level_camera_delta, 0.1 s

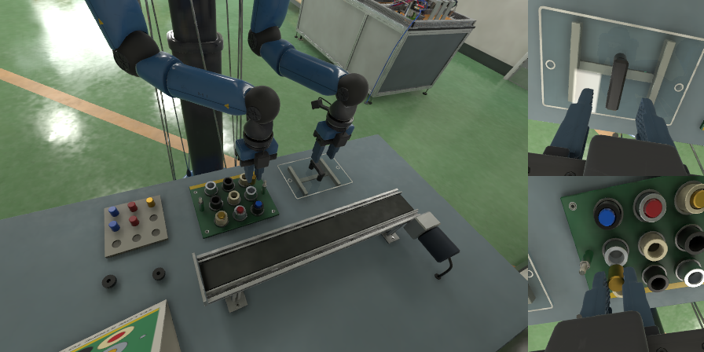R 29 504 423, 0 100 0, -92 0 -39, 17. L 244 503 523, 0 100 1, -92 1 -39, 46. Base. Camera 614, 9 76 64, 99 -12 0

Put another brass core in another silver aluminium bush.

R500510500500500500483 L500500500 B500500500
